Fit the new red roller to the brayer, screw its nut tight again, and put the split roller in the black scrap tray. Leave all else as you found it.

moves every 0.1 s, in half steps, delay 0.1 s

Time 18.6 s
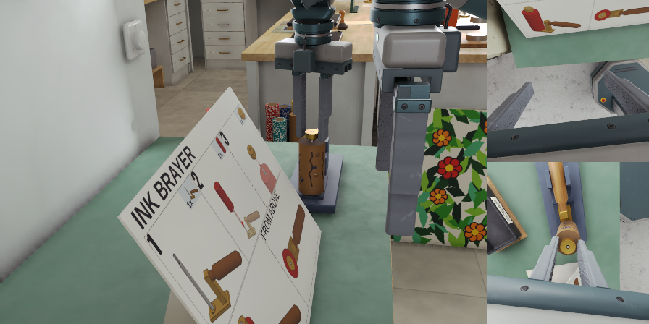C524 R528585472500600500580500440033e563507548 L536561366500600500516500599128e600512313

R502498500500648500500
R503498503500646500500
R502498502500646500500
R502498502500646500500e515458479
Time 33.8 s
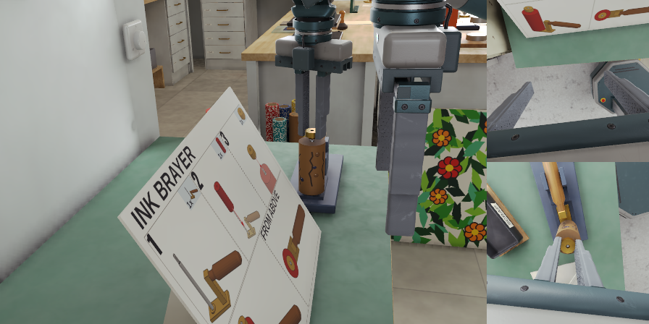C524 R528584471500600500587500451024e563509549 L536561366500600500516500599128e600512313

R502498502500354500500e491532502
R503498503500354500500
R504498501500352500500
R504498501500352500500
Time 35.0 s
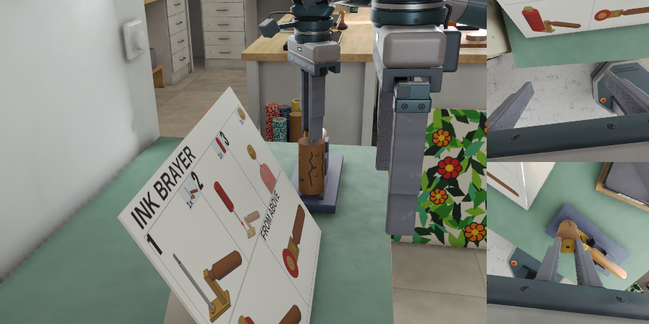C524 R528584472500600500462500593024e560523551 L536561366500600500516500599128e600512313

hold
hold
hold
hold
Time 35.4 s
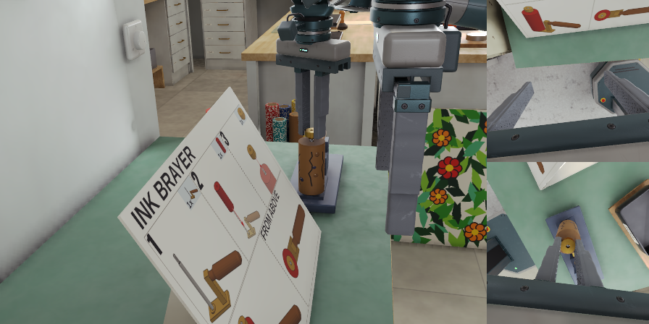C524 R528584472500600500427500568024e559525550 L536561366500600500516500599128e600512313

hold
R504498501500544500510e502486498
R504498501500592500509
R503498503500628500500
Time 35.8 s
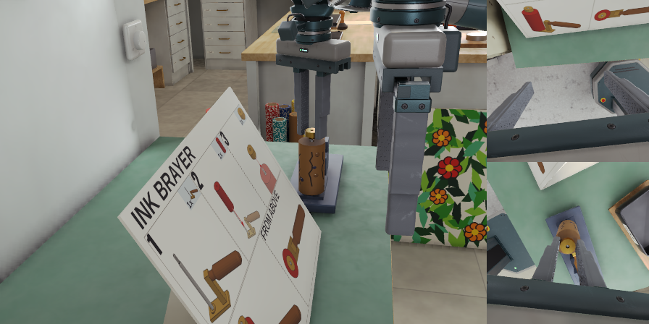C524 R528584471500600500429500570034e559525550 L536561366500600500516500599128e600512313

R502498502500642500500
R502498502500646500500
R502498502500648500500
R502498502500650500500
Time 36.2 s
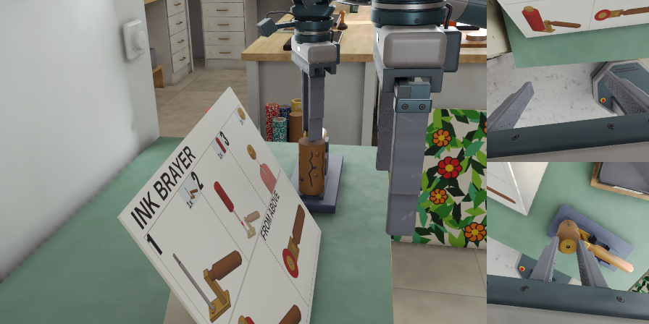C524 R528584471500600500495500600033e560521550 L536561366500600500516500599128e600512313

R504496501500650500500
R503498503500648500500e505472495
R504498501500648500500
R502498502500648500500
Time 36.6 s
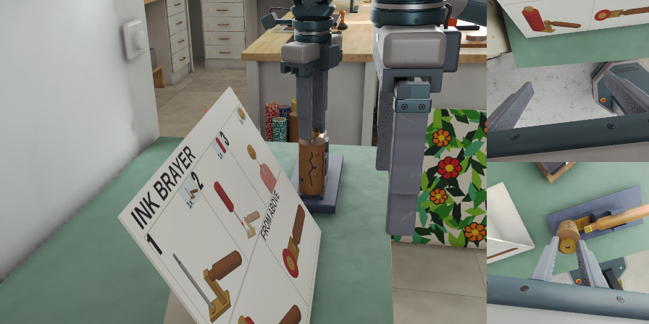C524 R528584471500600500571500570033e561518550 L536561366500600500516500599128e600512313

R502498500500648500500
R502498502500648500500
R502498500500648500500
R503498503500648500500e508466490
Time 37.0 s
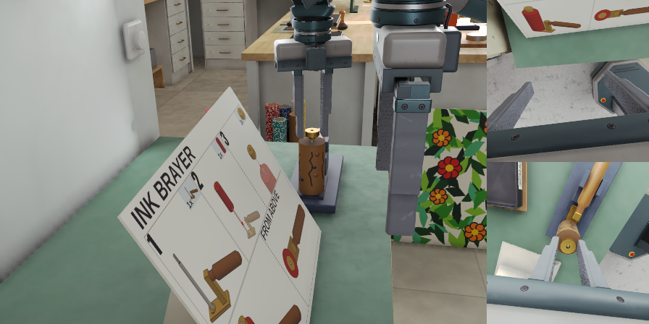C524 R528584471500600500600500496033e562513549 L536561366500600500516500599128e600512313

R502498502500648502500
R503498503500650500500
R502498502500650500500
R504498501500648500500
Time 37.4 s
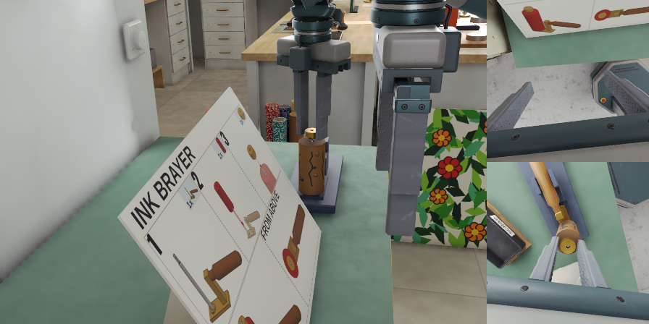C524 R528584472500600500564500423033e564507548 L536561366500600500516500599128e600512313

R502498502502648500500
R504498501500648500500e513458478
R502498500500648500500
R502498500500648500500
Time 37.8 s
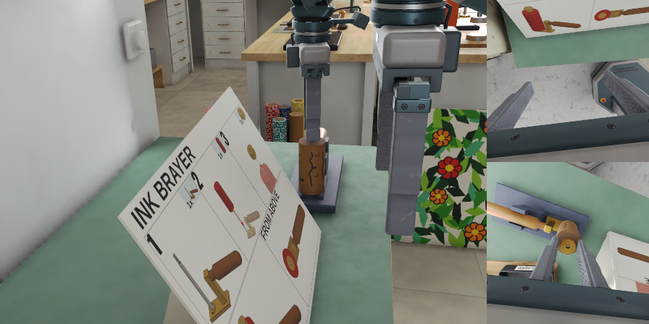C524 R528584472501600500486500401033e565501546 L536561366500600500516500599128e600512313

R502498502500634500467
R502496502500556500500
R502498502500468500500
R502498502500398500500
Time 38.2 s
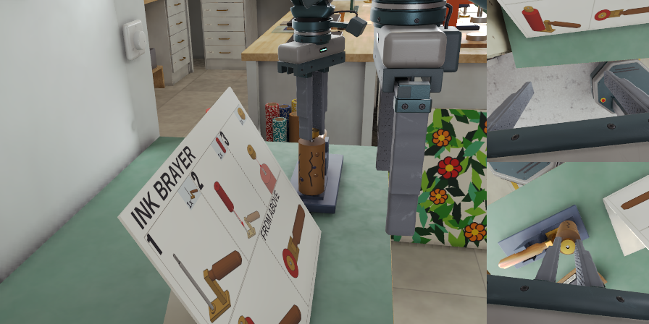C524 R528584471500600500425500434024e568495544 L536561366500600500516500599128e600512313

R502496502500366500500
R502496502500354502500
R502496502500352502500e485540511
R504496501500352502500
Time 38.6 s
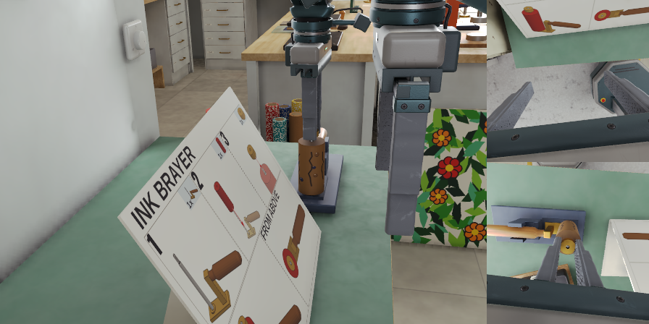C524 R528584472501600500479500402024e566501546 L536561366500600500516500599128e600512313

R504496501500352500500
R504496501500352500500
R502498502500352500500
R502496502498352500500
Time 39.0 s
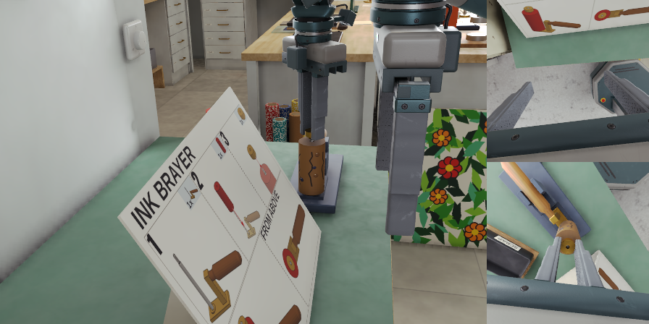C524 R528584471500600501558500418024e564507548 L536561366500600500516500599128e600512313

R502496502498350500500e491532504
R502496502500350500500
R502498500500352500500
R504496501500352502500
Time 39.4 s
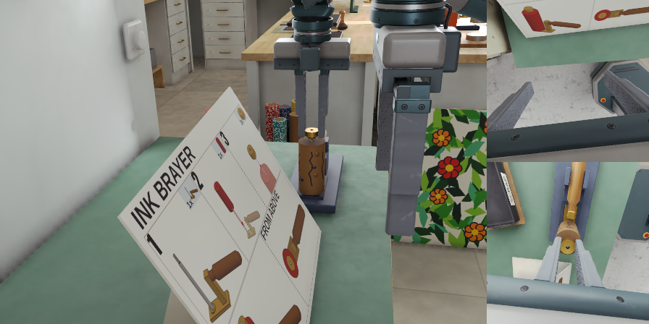C524 R528584472500600500599500488024e562512549 L536561366500600500516500599128e600512313

R504496501498356500500
R504492501498380500500
R502490500500406500500
R504490501500408500500
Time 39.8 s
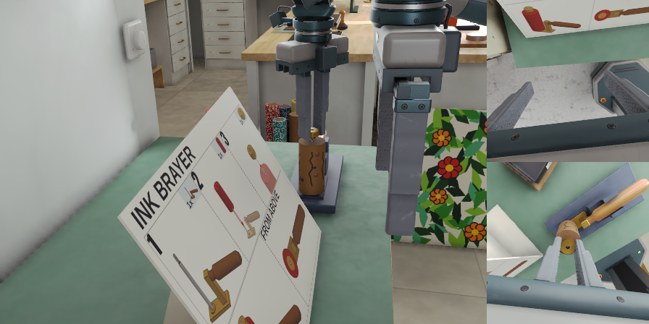C524 R528584472500600500579500562024e561517550 L536561366500600500516500599128e600512313

R504490501500392500500e495512495
R504492501500376500500e495514495
R504494501500368500500
R504494501500366500500
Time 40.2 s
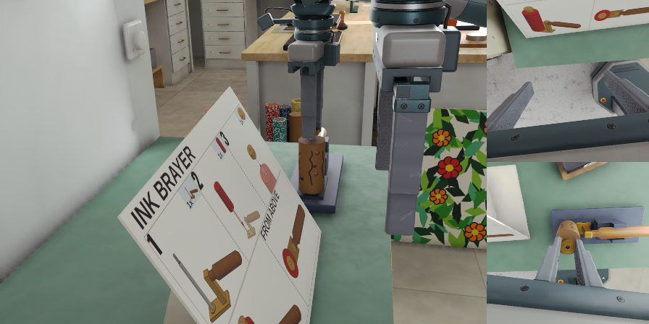C524 R528583472500600500532501595024e560520551 L536561366500600500516500599128e600512313

R504494501500366500500
R504494501502366500500
R503494503502372500500
R502496502502406500500
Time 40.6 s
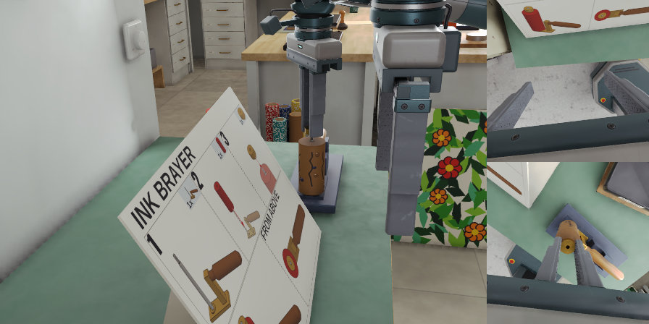C524 R528582471500600499459501591024e560523551 L536561366500600500516500599128e600512313

R502492502500446500500
R502484502
R503476503
R502472502
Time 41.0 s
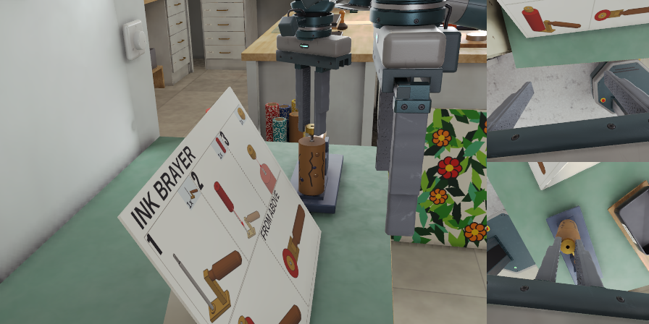C524 R528582471500600500426500567024e559524550 L536561366500600500516500599128e600512313

R502472500
R502480500
hold
hold
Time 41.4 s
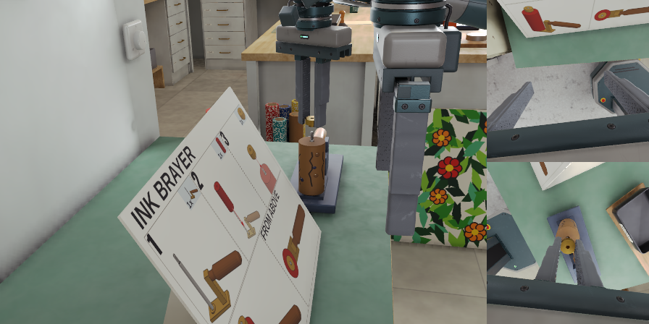C524 R528578471500600500426500567024e560522550 L536561366500600500516500599128e600512313

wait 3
R503498503
R505496503
hold
hold
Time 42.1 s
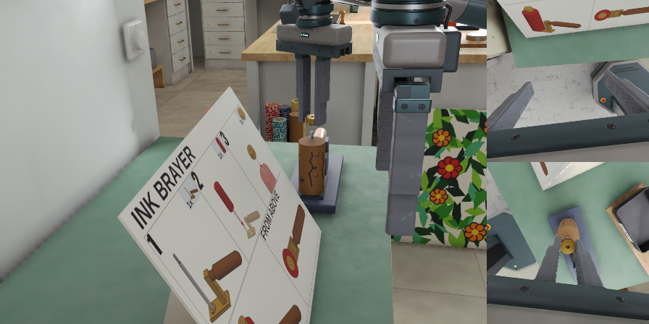C524 R528577472500600500426500567024e560522550 L536561366500600500516500599128e600512313

hold
hold
R497500516500508500500 L502500517
R489500532500518500500 L501502535500500500492
R476504564500534500500e512500541 L497506569
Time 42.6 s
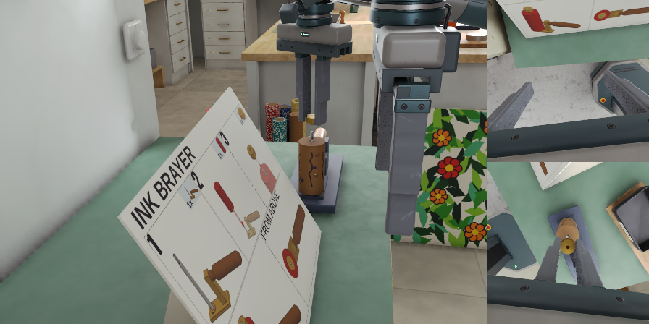C524 R528577472500600500427500568024e560522550 L536561367500600500516500599128e600512313

R465506589500548500500e516500557 L495510597500502500488
R454512609500560500500 L492514621
R453522615500564500500 L492516633500504500494
R454542609500568500500 L493518638e426442576
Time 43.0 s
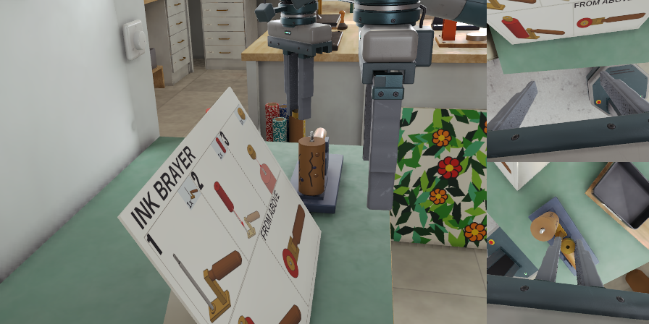C524 R522579486500600500448500585024e562522559 L535563382500600500517500599108e593506319

R458560601500568500500 L492518640502504500493e425442584
R462580592502570500500 L492520640e423446592
R465592587502568502500 L492518640502502500494e422454598
R469604579502566502500 L492520640502502502500e422460604
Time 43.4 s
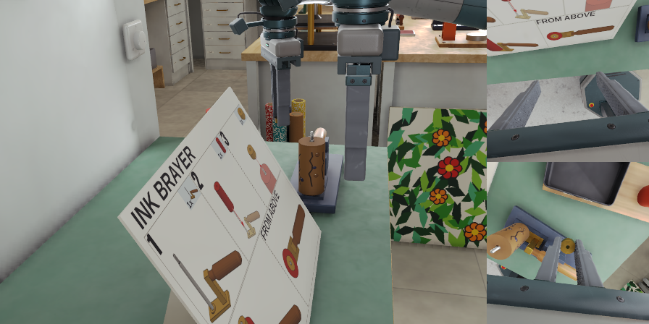C524 R515589502501600500484500599024e565527569 L533567404501600499519500598095e581496332

R473606570500558502500 L492518641502502502494e423466608
R480608553500546500500 L492518641e427470613
R488602536500530500500 L492518641502504500494e430476618
R496586520 L492518640e433482623
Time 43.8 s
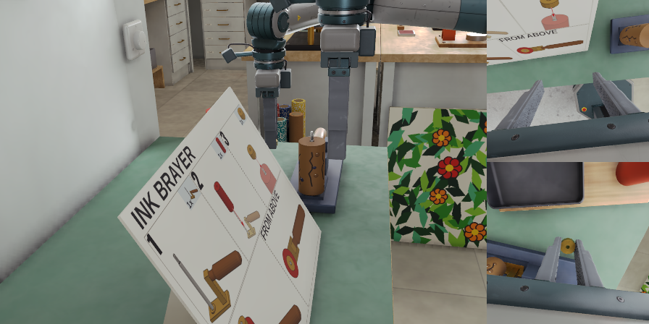C524 R510606513500600500515500599024e568536575 L532570426500600499520501598083e569489349

R498564508500508502500 L490518639502504500494e438488626
R502540502 L492518640e442494627
R502522500 L492520640e446500627
L494522634502502500500e451506624
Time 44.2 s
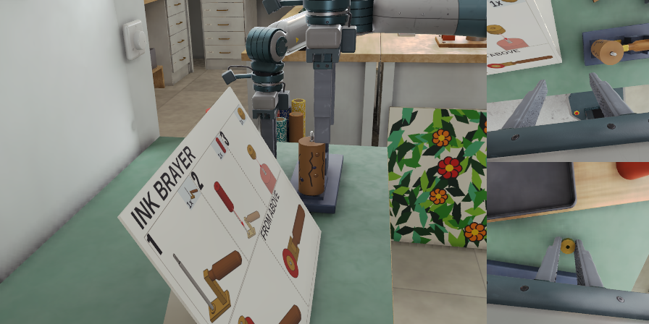C524 R509617514500600500520500598024e568543576 L530573449500600499522501598077e559486369

R502502498500500500521 L491524625e458512618
R502500498 L495522601
R502496498 L497516573502502502497
R502484498 L499508543
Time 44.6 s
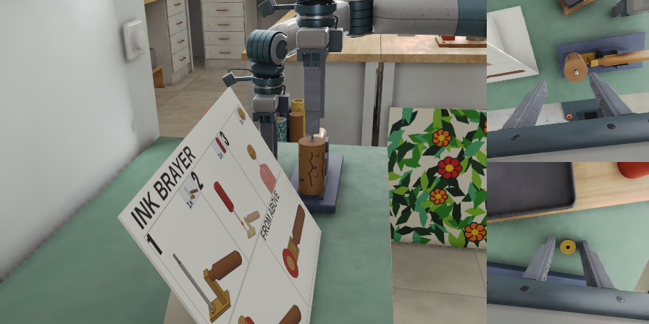C524 R509618515500600500520500598045e568544576 L528577468501600499522501597076e553487388

R502468500500500500504
R497442503 L501500506502500500500
R489420512500500500511
R473400523
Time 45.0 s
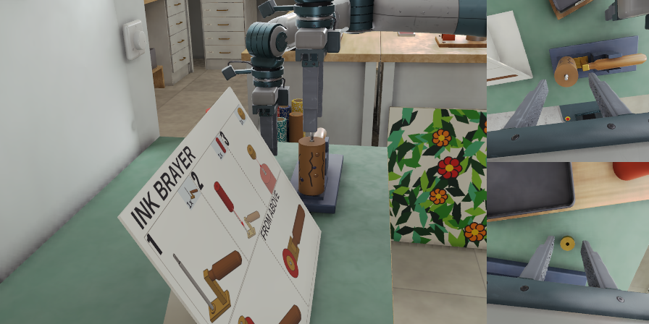C524 R509613515500600500520500598060e568542576 L528578472500600500523500597074e551487393

R460392532500502500511
R450390542
R442396549500502500504
R430416559
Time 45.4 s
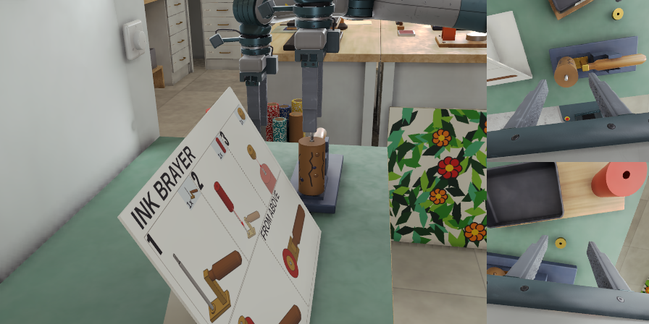C524 R502596520500600500521500598075e568533576 L528578472500600500523500597074e551488393

R420438567502504500500
R412464575
R412480575
R425492564502502502500
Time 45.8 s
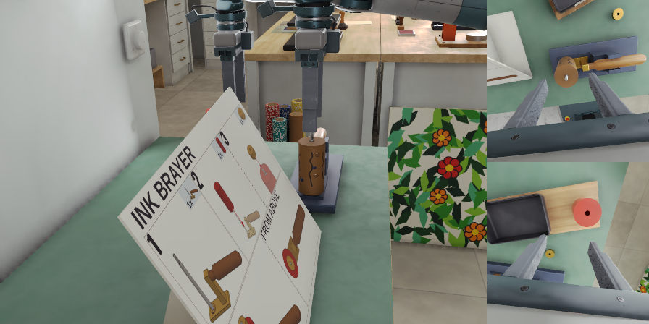C524 R489586531501600499522500597075e566528570 L528578472500600500523500597074e551488393

R447496548
R469498528
hold
hold
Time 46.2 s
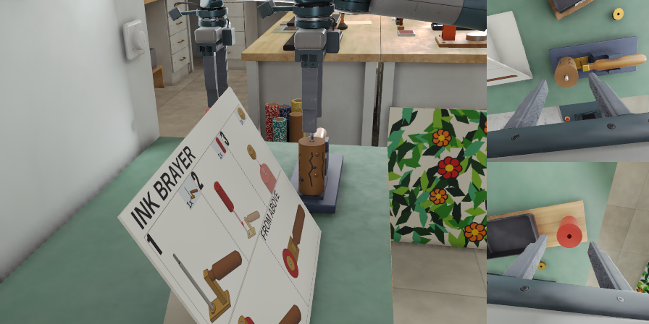C524 R480586539501600499523501597075e562528562 L528578472500600500523500597074e551488393

hold
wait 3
L504498499
R502498498
hold
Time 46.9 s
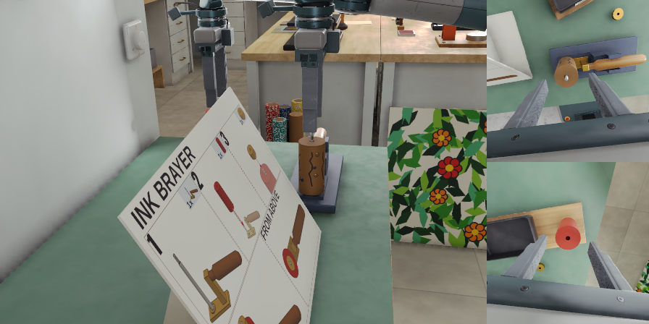C524 R480586539500600500523500597075e562528561 L528578472500600500523500597074e551488393

R503498497 L502496498
hold
L502498498
hold
R504500499500500500497 L502500498
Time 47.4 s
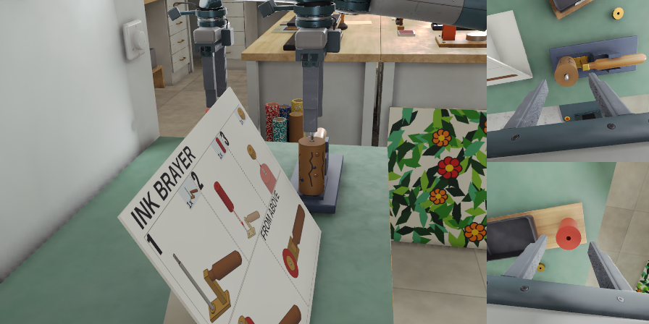C524 R480586539500600500523500597075e562528561 L528578472500600500523500597074e551488393

R502506500 L502510498
R502518500500500500494 L502522498500500500493
R500534502 L500544498
R498550502 L499562496500500500497e481530510
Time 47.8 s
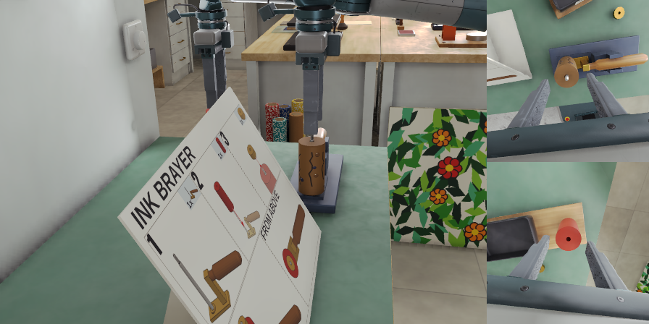C524 R480587539500600500523500597066e562528561 L528580472500600500523500597067e551488393

R498554502 L501570496
R500550500 L501566496
R500536500 L502548498
R502524498500500500497 L502530498
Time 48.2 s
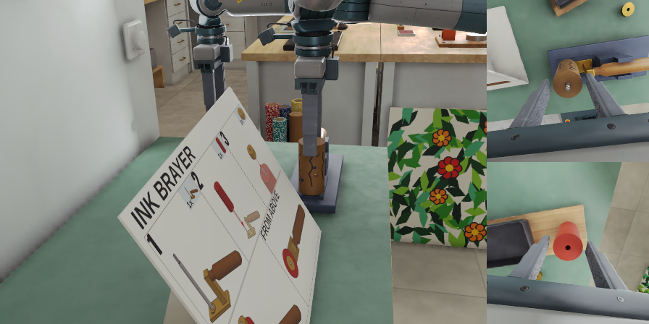C524 R479596539500600500523500597066e561533561 L528591471500600500523500597064e548493394

hold
hold
hold
R504498501500500502460 L502500498500500500460
